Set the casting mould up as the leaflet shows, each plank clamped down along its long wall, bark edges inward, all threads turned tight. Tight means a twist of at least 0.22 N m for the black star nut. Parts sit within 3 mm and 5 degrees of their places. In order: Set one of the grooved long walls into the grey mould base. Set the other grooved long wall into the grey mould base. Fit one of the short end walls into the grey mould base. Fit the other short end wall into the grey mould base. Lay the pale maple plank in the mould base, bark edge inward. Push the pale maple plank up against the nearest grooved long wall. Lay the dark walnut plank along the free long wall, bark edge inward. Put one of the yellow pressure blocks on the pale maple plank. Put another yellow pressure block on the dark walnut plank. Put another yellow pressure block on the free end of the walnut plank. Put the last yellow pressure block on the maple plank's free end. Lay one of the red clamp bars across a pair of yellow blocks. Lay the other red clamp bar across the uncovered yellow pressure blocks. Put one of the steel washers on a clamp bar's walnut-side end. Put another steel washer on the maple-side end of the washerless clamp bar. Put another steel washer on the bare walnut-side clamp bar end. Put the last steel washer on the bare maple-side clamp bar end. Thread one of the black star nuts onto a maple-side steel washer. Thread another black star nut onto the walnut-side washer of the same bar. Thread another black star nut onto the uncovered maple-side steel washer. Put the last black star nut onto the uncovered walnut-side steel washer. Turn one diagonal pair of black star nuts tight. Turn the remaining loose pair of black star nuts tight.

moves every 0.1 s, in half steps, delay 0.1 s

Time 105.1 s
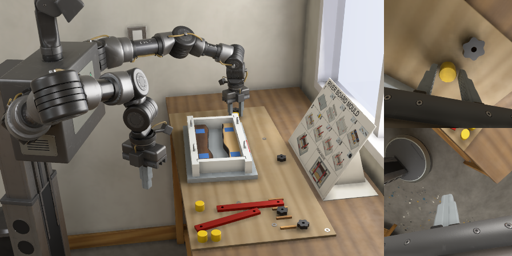C527 R466697546500600500586500448000e431609499 L543754766500600500589500545041e487661748

hold
hold
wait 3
L499474494500496500500
L495446484500490500500
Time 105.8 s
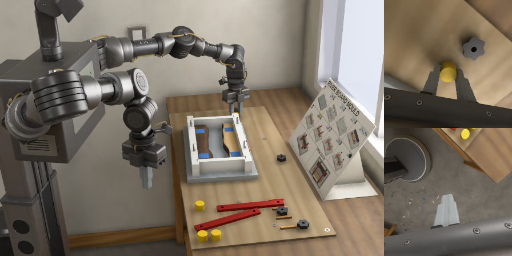C527 R466697546500600500586500448000e431609499 L543754766500600500589500545028e487661748

L491422457500476500500
L482418430500460500500
L480420407500448500500
L478430399498442501500e487456513
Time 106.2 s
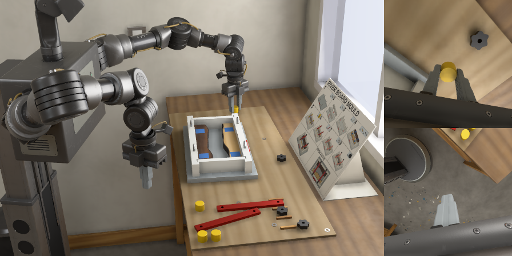C527 R466697546500600500586500448000e431609499 L542744761501600500583499555028e483652754

L478444392498440501500e498454497
L476456389498436501500e503454489
L473464384498434501500e512458477
L475466387498436501500e514464473
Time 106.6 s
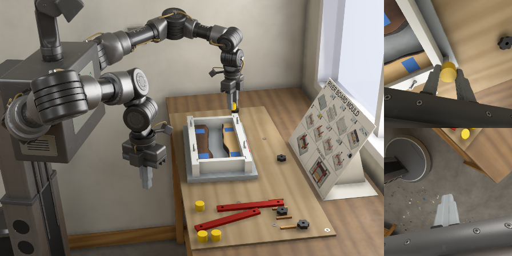C527 R466697546500600500586501448000e431609499 L537730739501600501551499586028e481643756

L479472401498444501500e517464467
L484480426498456501500e513472474
L490490459498476501500
hold
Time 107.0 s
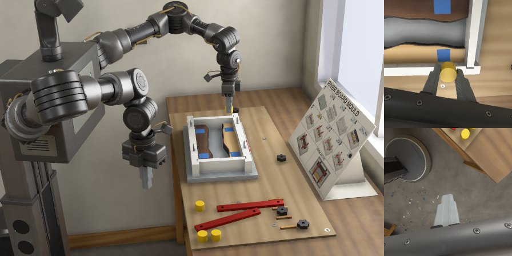C527 R466697546500600500586500448000e431609499 L533724720500600501516499599028e484636750

hold
hold
hold
L500526500
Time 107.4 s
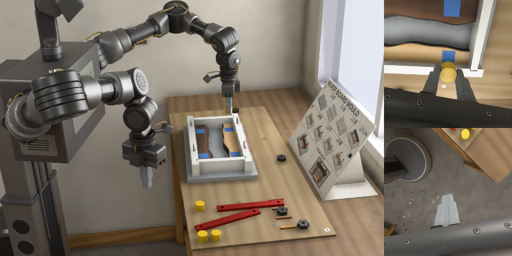C527 R466697546500600500586500448000e431609499 L532724718500600500512500599028e484636750

L500552500501500502500
L500574500
L503578501500498500500
L501568502
